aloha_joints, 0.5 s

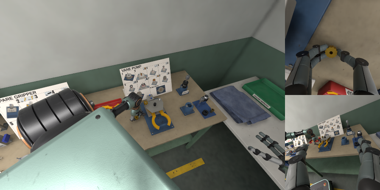R joints 32 18 50 96 -91 12, 600 -176 1147, 16 97 -16, 92 -21 -33, 126, tips 0 -75 146, 12 74 147, -12 74 147. L joints -4 26 80 26 -78 4, 386 412 876, 0 0 -100, -99 -14 0, 20, tips 0 17 144, 12 -20 146, -12 -19 146. Torso joints 945. Base. Head 46 51. Camera 107 55 1701, 44 45 -77, 72 -70 0
[-0.061, 0.448, 1.404, 0.460, -1.356, 0.068, 0.15, 0.000, 0.017, 0.144, 0.012, -0.020, 0.146, -0.012, -0.019, 0.146, 0.559, 0.310, 0.866, 1.674, -1.587, 0.211, 1.00, 0.000, -0.075, 0.146, 0.012, 0.074, 0.147, -0.012, 0.074, 0.147, 0.945, 0.000, 0.000, 0.000, 0.799, 0.883]

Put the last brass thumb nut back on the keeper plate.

[-0.089, 0.489, 1.508, 0.495, -1.423, 0.111, 0.04, 0.000, -0.006, 0.133, 0.012, 0.002, 0.138, -0.012, 0.002, 0.138, 0.558, 0.310, 0.868, 1.674, -1.587, 0.211, 1.00, 0.000, -0.075, 0.146, 0.012, 0.074, 0.147, -0.012, 0.074, 0.147, 0.945, 0.000, 0.000, 0.000, 0.799, 0.883]
